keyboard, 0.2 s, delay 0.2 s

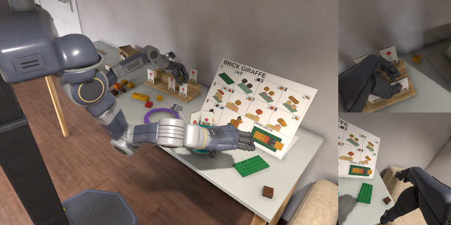R 190 511 538, 41 87 27, 88 -45 12, 96, tips 15 -12 123, 21 106 124, 4 106 125, -13 107 122, -28 104 102. L 79 606 1134, 37 90 -22, -64 8 -76, 12, tips 15 -33 124, 24 -59 125, 6 -60 125, -10 -40 66, -21 -39 60. Camera 710, 1 58 82, 100 -1 0

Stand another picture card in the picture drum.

L> f2 w1 x11 thumb 0 -2 0 index 0 3 0 middle 0 3 0
